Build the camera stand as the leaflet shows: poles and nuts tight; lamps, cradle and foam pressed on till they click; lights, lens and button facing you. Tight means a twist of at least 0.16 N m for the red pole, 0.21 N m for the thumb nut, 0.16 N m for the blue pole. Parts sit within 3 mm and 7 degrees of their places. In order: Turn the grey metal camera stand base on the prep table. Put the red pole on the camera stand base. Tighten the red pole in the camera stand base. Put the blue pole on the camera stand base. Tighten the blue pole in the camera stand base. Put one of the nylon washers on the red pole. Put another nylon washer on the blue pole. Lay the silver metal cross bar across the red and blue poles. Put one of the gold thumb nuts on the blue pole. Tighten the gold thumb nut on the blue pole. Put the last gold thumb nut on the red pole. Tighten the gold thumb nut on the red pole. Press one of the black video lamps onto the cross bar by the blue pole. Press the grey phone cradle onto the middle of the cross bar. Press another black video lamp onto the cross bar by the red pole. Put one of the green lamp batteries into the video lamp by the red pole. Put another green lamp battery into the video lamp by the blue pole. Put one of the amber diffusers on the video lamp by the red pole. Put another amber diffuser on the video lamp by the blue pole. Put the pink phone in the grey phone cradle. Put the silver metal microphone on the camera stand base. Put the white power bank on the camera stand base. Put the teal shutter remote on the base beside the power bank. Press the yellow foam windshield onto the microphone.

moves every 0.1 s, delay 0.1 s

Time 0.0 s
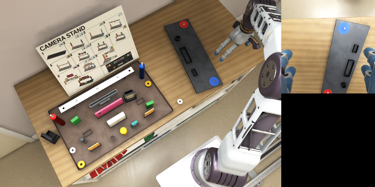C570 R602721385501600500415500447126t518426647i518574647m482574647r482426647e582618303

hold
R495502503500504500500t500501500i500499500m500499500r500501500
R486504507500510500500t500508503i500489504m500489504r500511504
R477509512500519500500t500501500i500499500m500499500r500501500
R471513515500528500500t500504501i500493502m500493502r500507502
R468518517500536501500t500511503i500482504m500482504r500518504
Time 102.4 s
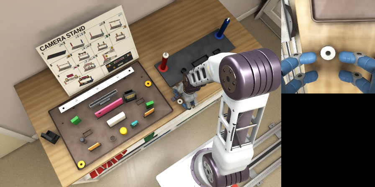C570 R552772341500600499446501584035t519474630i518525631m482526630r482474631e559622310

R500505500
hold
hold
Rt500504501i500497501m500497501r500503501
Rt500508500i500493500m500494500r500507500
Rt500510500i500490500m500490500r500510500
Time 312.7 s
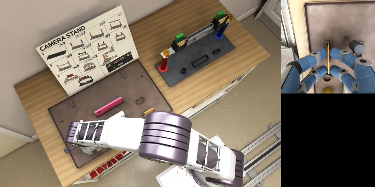C570 R444755285500600500448500586001t518493647i518510647m482509647r482492647e511628270

Rt500503498i500496498m500496498r500504498
Rt500508496i500489495m500488494r500512494
Rt500512493i500482491m500482490r500518490
R500496500t500514493i500481490m500480490r500520489
R500489500t500513493m500481490
R503481504
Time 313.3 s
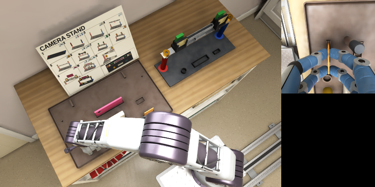C570 R444754285500600500448500586000t518494646i518508646m482508646r482494646e512627270

R510476511
R520473521
R530470532
R536469540
R541469544
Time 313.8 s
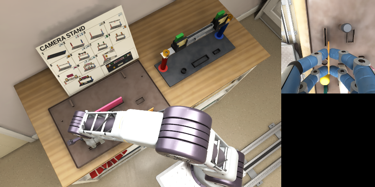C570 R453741295500600500448500586000t518494646i518508646m482508646r482494646e526619273

R542470545
R543471546
R543472546
R543473547
R543473547
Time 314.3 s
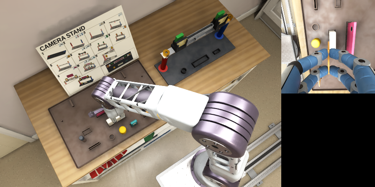C570 R475726318500600499448500586000t518494646i518508646m482508646r482494646e545613276

R543474548
R543474548
R543475548
R544475548
R544476548501499499500
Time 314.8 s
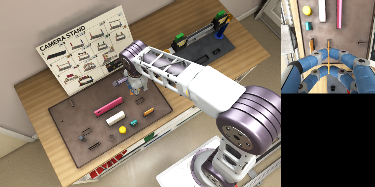C570 R498712342500600499449501586000t518494646i518508646m482508646r482494646e555611278

R544477549
R544477549
R544478549
R544478548
R545480549
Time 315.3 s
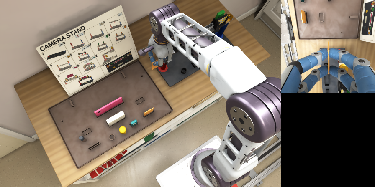C570 R521701366500600499448501585000t518494646i518508646m482508646r482494646e560612286

R545482549
R542488546501500500500
R537495540
R528504530
R517511518
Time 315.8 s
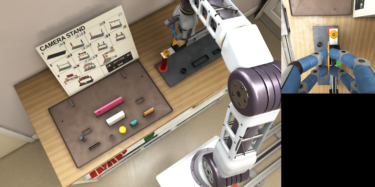C570 R542694389499600500448500585000t518494646i518508646m482508646r482494646e563616299

R507511508
R502506502
hold
R500500500
hold
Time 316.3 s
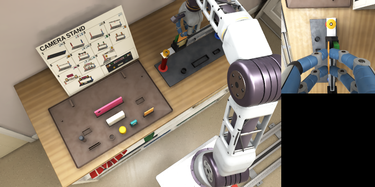C570 R545698392500600500448500585000t518494646i518508646m482508646r482494646e563617301

hold
R500500499500500499500
R500501498502499497500
R499502496503499494500
R499503494504499492500
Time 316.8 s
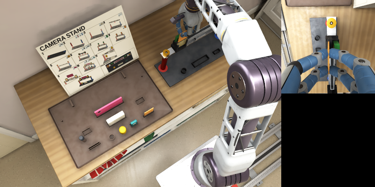C570 R545698391504600502447500585000t518494646i518508646m482508646r482494646e563616300

R499505496503499494500
R499505498502499497500
R499505501
R499504502
R499504503
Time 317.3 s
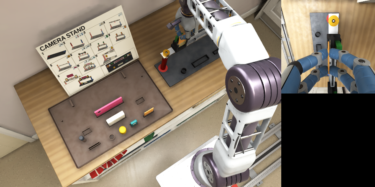C570 R545700391510599505446501584000t518494646i518508646m482508646r482494646e562616299

R499504502
R499504500
R498503498
R498501498
R500500500498500503500
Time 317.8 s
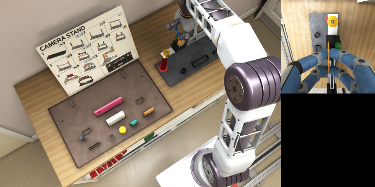C570 R544702391510599505446501584000t518494646i518508646m482508646r482494646e561616299

R503501502496500506500
R505502503495500507500
R504503503496500506500
R503504502498500504500
R501506500
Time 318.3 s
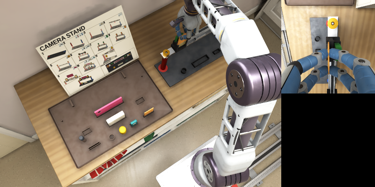C570 R545703392501600499446501584000t518494646i518508646m482508646r482494646e563618302

R501506499
R501506500
R501506500
R500506500
R500506500
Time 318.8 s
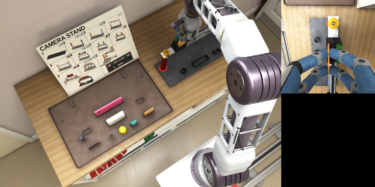C570 R546706392500600499446501584000t518494646i518508646m482508646r482494646e563618303

R500506500
R500506500
R500506500
R500506500
R500506500
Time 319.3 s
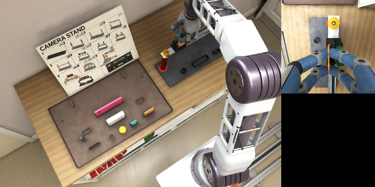C570 R546709392500600499446501584000t518494646i518508646m482508646r482494646e563618304

R500506500
R500506500
R500504500
hold
hold
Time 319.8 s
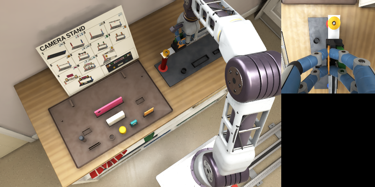C570 R546712392500600499446501584000t518494646i518508646m482507646r482494646e563619304

Rt500508496i500487494m500487494r500513494
Rt500502499i500496499m500496499r500504499
Rt500499500i500501500m500501500r500499500
R500500499
Rr500500499
Rt500500499i500501500m500501500r500500499
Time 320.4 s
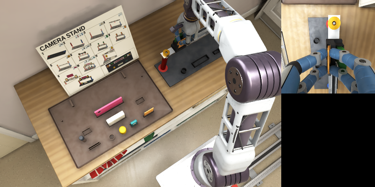C570 R546712391500600500446500584001t518492647i518510646m482509646r482492647e563618304

Rt500497500i500503500m500503500r500497500
Rt500493500i500506500m500506500r500493500
Ri500507500m500507500r500494500
Rt500496500i500507500m500508500
Rt500499500i500507501m500508501r500499500
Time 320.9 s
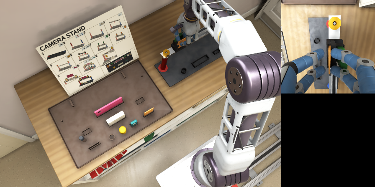C570 R546711391500600499446501584012t518486646i518513645m482513645r482486646e563618304

R500500500i500507501
R501500500i500507502m500507502
R501499499
R501498499i500505502m500506502
Ri500504502m500505502
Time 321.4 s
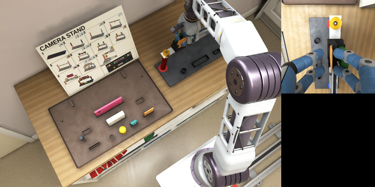C570 R546711391500600499446501584017t518486646i518519646m482518646r482486646e563618303

Rm500503502
Ri500501501m500501502
hold
R500498500t500498500i500502500m500502501r500498500
R500492500i500502500
R498484497i500500499m500502500
R492481487i500497499m500498499
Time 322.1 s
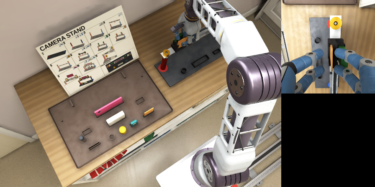C570 R546708391500600500446501584021t518484646i518521647m482520648r482484646e563617302

R485482475i500496499m500496498
R479491463500501500500
R475502455i500498500
R472515450m500499500
R470524448
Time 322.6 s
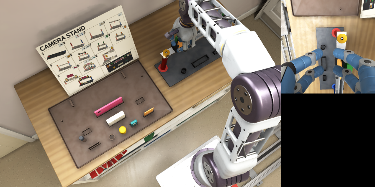C570 R537704374500600500447500585017t518484646i518517646m482516646r482484646e563612287

R470530448
R471532448500501501500
R472534449
R472534450499501500500
R472536451
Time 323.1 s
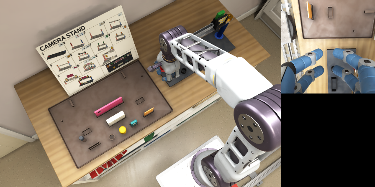C570 R521720348500600501448500585017t518484646i518516646m482516647r482484646e561610276

R473537452
R476536456
R479534463
R486529476500501501500
R493523487
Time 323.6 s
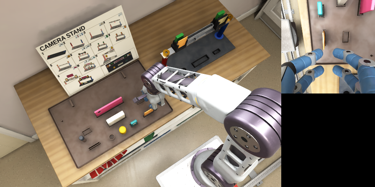C570 R509739326501600500448500585017t518484646i518516646m482516647r482484646e554611277

R498512495
hold
hold
R500501500
R500507500
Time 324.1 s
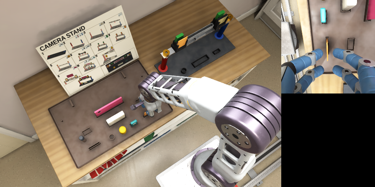C570 R508743324500600500449500586017t518484646i518516646m482516647r482484646e552611278

R501514499
R501521499
R501524499
R500523499
R501516499
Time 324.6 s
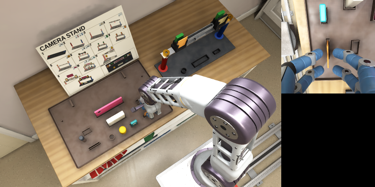C570 R508753323500600500449500586017t518484646i518516646m482516647r482484646e547614284

R501509500
hold
hold
hold
Rt500503500i500497500m500497500r500503500
Rt500505500i500495500m500495500r500505500
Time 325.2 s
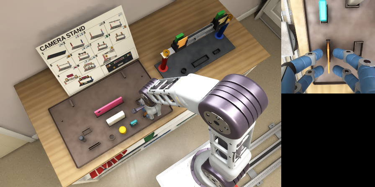C570 R508755323500600500449500586016t518484646i518516646m482516647r482484646e545615285

hold
Rt500505500i500495500m500495500r500505500
Rt500505500i500495500m500495500r500505500
Rt500505500i500495500m500495500r500505500
Rt500505500i500495500m500495500r500505500
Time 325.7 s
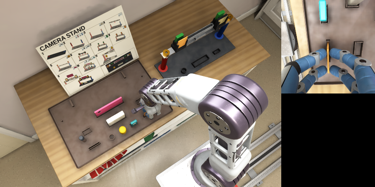C570 R508755323500600500449500586001t518492647i518509647m482509647r482491647e545615285

Rt500501499i500499499m500498499r500501499
Rt500505497i500491496m500491496r500508496
Rt500510495i500484492m500484492r500515492
Rt500514493i500480490m500480489r500519490
Ri500482490m500481490
R499496500
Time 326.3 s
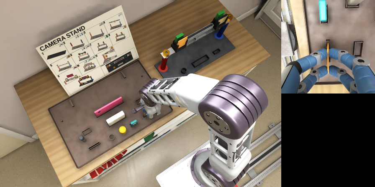C570 R508755323500600500448500586000t518493646i518507646m482507646r482493646e545615285

R499488500i500482491
R503480504
R510476511
R519473522
R529471533
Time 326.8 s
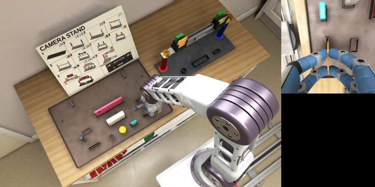C570 R511747326500600500449500586000t518493646i518507646m482507646r482493646e552612281

R536469541
R539468545
R540469546
R541469547
R541470548
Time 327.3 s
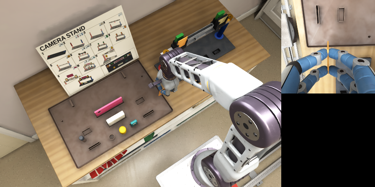C570 R529731348499600500449500586000t518493646i518507646m482507646r482493646e562610281

R542471548500499499500
R542472548
R542471548
R541472548
R542473548
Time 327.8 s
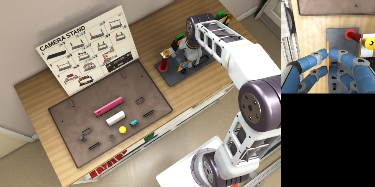C570 R551716372500600499448500585000t518493646i518507646m482507646r482493646e567612290

R542474549
R542474549
R542474549
R542475548
R543477549
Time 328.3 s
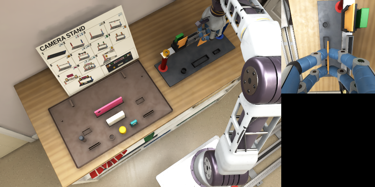C570 R573702397500600499448501585000t518493646i518507646m482507646r482493646e573619307

R543480550501499500500
R541486547
R536494541
R527503531
R516511519
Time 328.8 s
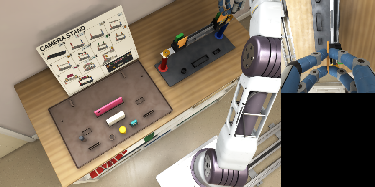C570 R593694420499600499448500585000t518493646i518507646m482507646r482493646e582634328

R506512509
hold
hold
hold
hold
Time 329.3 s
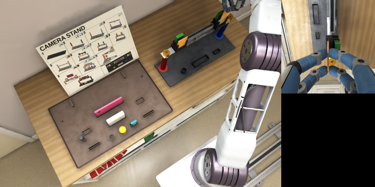C570 R596698423500600500448500585000t518493646i518507646m482507646r482493646e583636330

R499501498501500498500
R498502496503500495500
R497502495505500493500
R497503496505500493500
R498504498503501495500
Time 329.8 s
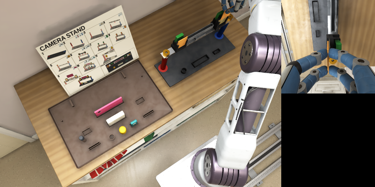C570 R596699422507600504447500585000t518493646i518507646m482507646r482493646e580631325

R498506501
R499505502
R498504502
R499503502
R499505501
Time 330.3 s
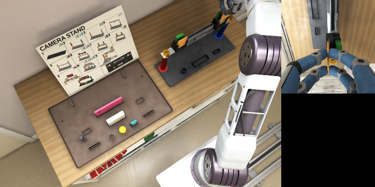C570 R595701422510599506448500586000t518493646i518507646m482507646r482493646e579632325

R499503499
R497501498
R498500499499500502500
R502501501497499505500
R505502503496499507500
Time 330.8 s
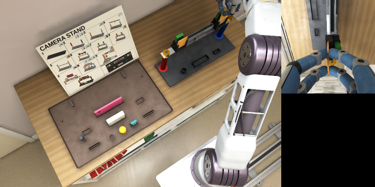C570 R594702422508600505448500585000t518493646i518507646m482507646r482493646e580632326

R504503503496500507500
R503504502497501505500
R502505501
R501506500
R501506499
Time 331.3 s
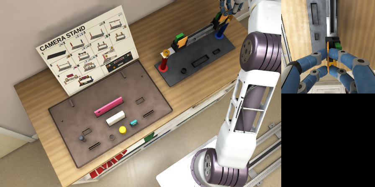C570 R596704423500600500448500586000t518493646i518507646m482507646r482493646e582636329

R501506500
R500506500
R500506500
R500506500
R500506500
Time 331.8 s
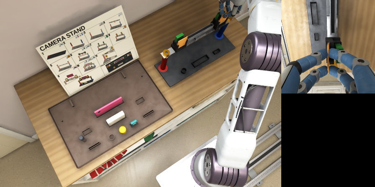C570 R596707423500600500448500585000t518493646i518507646m482507646r482493646e582636330

R500506500
R500506500
R500506500
R500506500
R500506500
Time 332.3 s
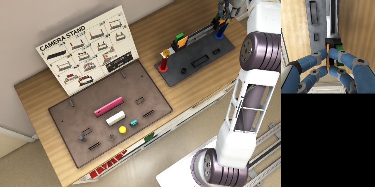C570 R596710423500600500448500585000t518493646i518507646m482507646r482493646e582636330

R500506500
hold
hold
hold
Rt500512494i500484492m500484492r500516493
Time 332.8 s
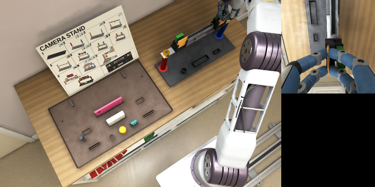C570 R596712423500600500448500585000t518493646i518507646m482507646r482493646e582636330

Rt500505498i500493497m500492497r500507497
Rt500499500i500500501m500500501r500501500
Ri500501500m500501500r500499500
R500501500
Rt500500499i500501499m500501499r500500499
Rt500499500i500502500m500502500r500499500
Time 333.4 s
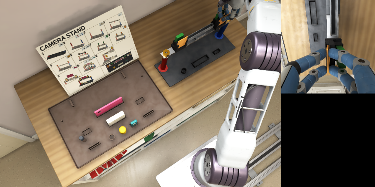C570 R596712423500600500448500585001t518491646i518508646m482508646r482491646e582636330

Rt500495500i500506500m500506500r500495500
Rt500495500i500507501m500507500r500494500
Ri500508501m500508500r500496500
R500500500i500508501m500508501
R500500500i500509502m500508502
